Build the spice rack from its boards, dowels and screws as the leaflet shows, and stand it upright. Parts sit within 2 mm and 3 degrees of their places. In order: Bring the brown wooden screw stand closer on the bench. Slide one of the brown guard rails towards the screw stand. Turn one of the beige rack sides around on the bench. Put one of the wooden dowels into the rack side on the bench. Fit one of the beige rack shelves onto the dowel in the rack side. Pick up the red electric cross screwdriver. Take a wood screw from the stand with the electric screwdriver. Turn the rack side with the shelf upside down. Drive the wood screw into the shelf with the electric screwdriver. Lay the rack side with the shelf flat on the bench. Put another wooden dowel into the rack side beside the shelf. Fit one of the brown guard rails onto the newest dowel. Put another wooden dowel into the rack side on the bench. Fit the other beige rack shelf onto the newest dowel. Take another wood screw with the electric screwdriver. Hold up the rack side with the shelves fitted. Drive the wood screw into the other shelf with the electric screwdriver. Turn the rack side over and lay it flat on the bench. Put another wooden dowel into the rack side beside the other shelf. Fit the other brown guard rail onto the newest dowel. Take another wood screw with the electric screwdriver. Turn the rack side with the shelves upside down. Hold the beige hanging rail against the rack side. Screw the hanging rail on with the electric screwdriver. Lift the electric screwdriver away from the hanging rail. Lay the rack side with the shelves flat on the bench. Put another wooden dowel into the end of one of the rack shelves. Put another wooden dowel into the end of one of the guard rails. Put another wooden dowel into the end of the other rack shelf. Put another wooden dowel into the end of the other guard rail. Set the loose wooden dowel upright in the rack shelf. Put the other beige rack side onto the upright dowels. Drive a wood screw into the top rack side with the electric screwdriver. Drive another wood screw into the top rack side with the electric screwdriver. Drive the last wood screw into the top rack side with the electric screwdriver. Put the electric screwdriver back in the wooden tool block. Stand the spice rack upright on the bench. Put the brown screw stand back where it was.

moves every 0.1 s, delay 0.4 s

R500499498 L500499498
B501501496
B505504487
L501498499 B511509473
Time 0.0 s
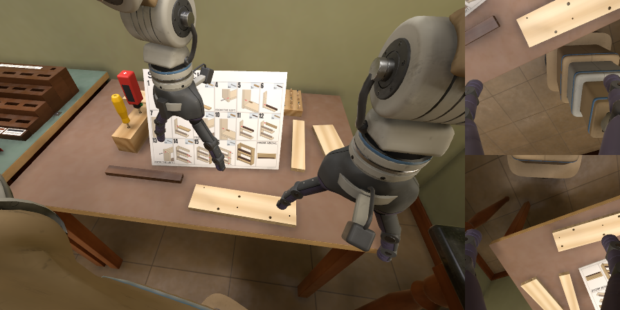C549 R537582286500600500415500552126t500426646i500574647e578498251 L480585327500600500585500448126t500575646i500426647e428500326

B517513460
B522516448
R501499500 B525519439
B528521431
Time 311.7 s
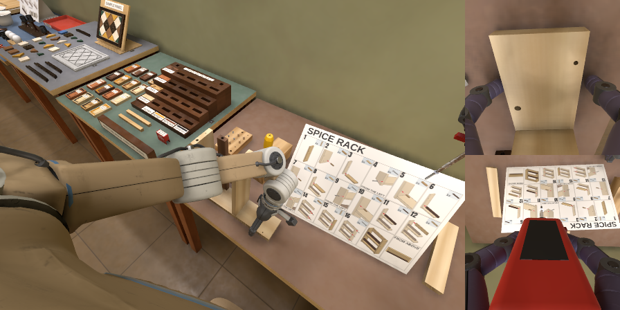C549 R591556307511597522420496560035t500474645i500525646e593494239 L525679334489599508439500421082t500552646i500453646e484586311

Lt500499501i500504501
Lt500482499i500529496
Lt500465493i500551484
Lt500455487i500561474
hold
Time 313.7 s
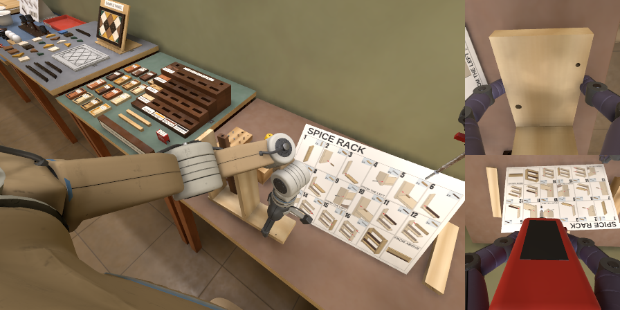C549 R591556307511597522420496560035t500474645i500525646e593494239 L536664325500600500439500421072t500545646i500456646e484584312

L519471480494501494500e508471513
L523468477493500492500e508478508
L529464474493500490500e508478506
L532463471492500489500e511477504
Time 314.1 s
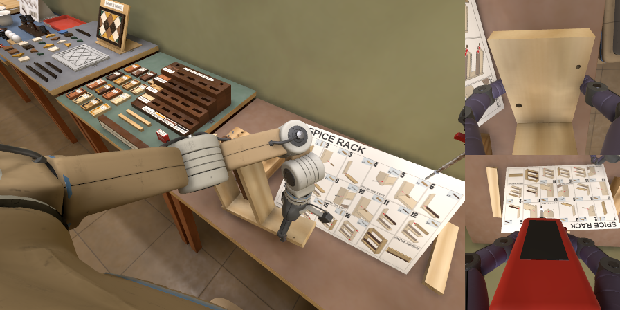C549 R591556307511597521420496560035t500474645i500525646e593494239 L545653318510599493439501421072t500545646i500456646e487578315

R499498498 L534464470492501489500e511476502
L531469473492500490500e511483498
L528474476493500491500e510489495
L522481481494500492500e509494495
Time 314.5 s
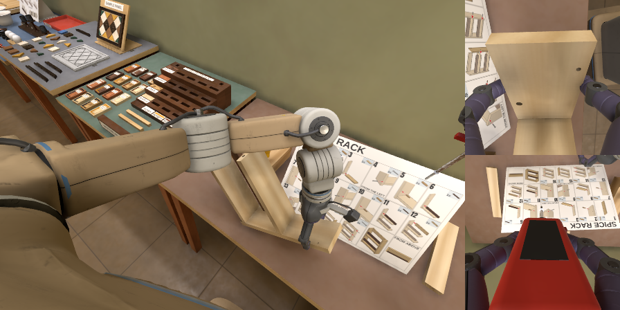C549 R591556307511597522420496560035t500474645i500525646e593494239 L558639307523596482438500421072t500545646i500456646e490568318

L515487486496500494500
L505490494
L494491503
L482490512
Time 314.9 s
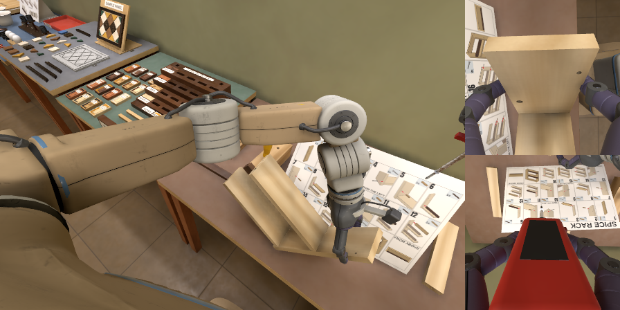C549 R591556307511597522420496560035t500474645i500525646e593494239 L570629297535590472438500422072t500545646i500456646e493563317

L473488518e477496522
L468488523500500500500e471491526
L463490526e467486528
L463493526e466486525
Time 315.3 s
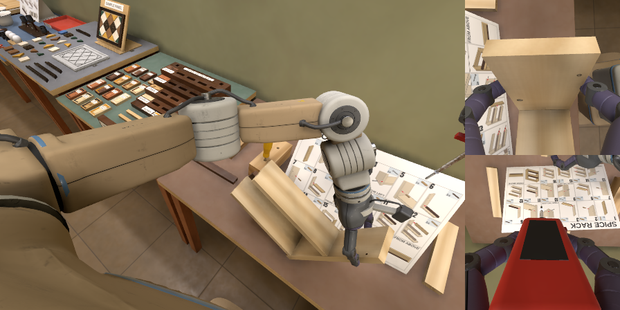C549 R591556307511597522420496560035t500474645i500525646e593494239 L569625298537588471438500421072t500545646i500456646e490564320

L465497523e469487520
L471499519e475491514
L478500514e482496508
L490498505e494497503
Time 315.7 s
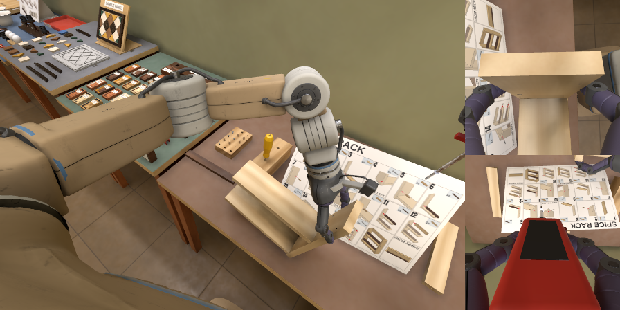C549 R591556307511597522420496560035t500474645i500525646e593494239 L556620309538588471438501422072t500545646i500456646e476559331

L503494495e507495498
L508492491e512493497
L506493494e509496497
L501496497e504500498
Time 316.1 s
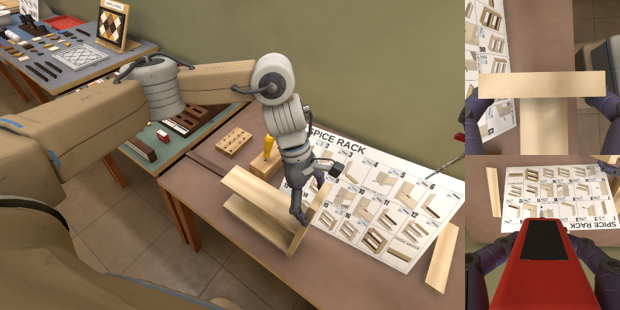C549 R591556307511597521420496560035t500474645i500525646e594494239 L547620315538588471438501421072t500545646i500456646e468557336

Le502499499
hold
hold
L511488490
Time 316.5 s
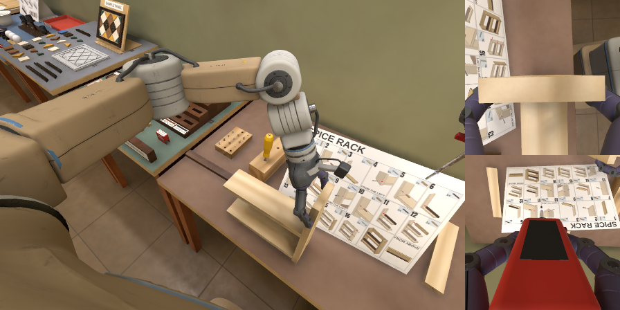C549 R591556307511597522420496560035t500474645i500525646e593494239 L549619313537588470438500421072t500545646i500456646e470556335

L524479480
L535473471
L537473468
L535476470
